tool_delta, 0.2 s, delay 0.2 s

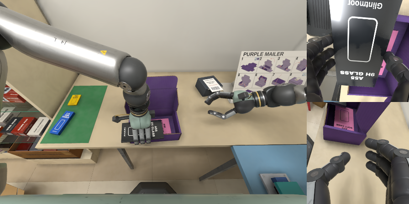R 251 424 325, -83 53 19, -7 -43 90, 26, tips 0 -22 145, 23 21 147, 0 21 147, -23 21 147. L -50 483 245, -1 100 1, -12 -1 99, 84, tips 0 54 145, 23 -48 146, 0 -48 147, -23 -48 147. Base. Head 0 50. Camera 593, 0 77 64, 100 0 0

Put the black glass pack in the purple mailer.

R500500500500500500501t500500500i500501500m500499500r500500500 L438541510500499506485t500486500i500508500m500508500r500506500 B500500500
